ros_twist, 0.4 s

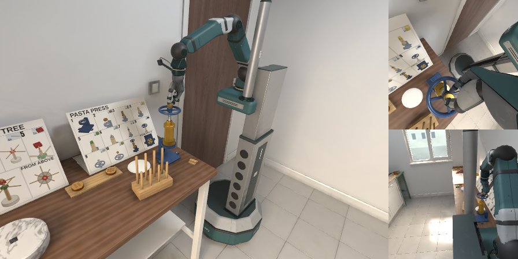R 126 581 1179, -11 59 -80, 15 -79 -60, 5, tips 16 34 124, 16 64 126, 7 44 67. Base. Camera -586 1224 1528, 58 -68 -45, -73 -68 8

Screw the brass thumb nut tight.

twist: {linear: {x: 0.006, y: 0.004, z: 0.013}, angular: {x: 0.00, y: 0.00, z: 1.19}}
gripper: {position: 0.025}
thumb: {thumb_x: 0.000, thumb_y: -0.029, thumb_z: 0.001}
index: {index_x: -0.002, index_y: 0.033, index_z: -0.002}
middle: {middle_x: -0.001, middle_y: -0.001, middle_z: 0.013}
cmd_vel: {linear: {x: 0.000, y: 0.000}, angular: {z: 0.000}}
